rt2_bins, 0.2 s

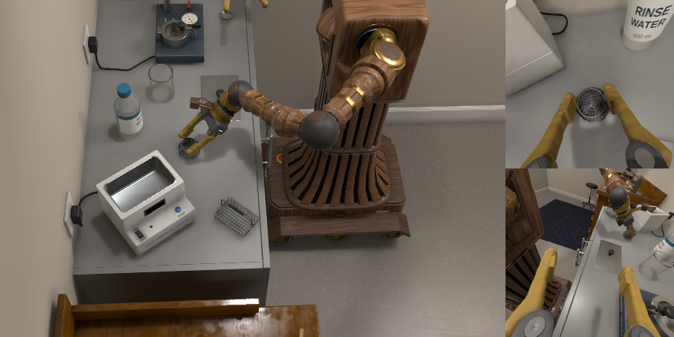R 379 -66 174, -13 89 -44, 99 13 -3, 100. L 553 331 45, 69 25 -68, 34 -94 0, 45. Camera 495 1455 1615, -6 -55 -83, -100 6 4

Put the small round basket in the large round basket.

0 128 128 128 128 128 128 0 127 128 127 128 128 128 61
